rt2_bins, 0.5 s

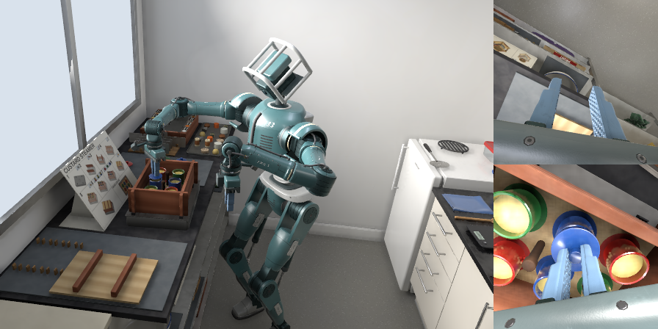R 496 -228 970, 0 0 -100, 6 -100 0, 13. L 448 302 1087, 0 0 -100, 37 93 0, 34. Base. Camera 1108 1330 1838, -52 -73 -44, -83 55 6

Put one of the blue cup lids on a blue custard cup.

0 128 128 120 128 128 128 187 128 128 128 128 128 128 175 128 128 128
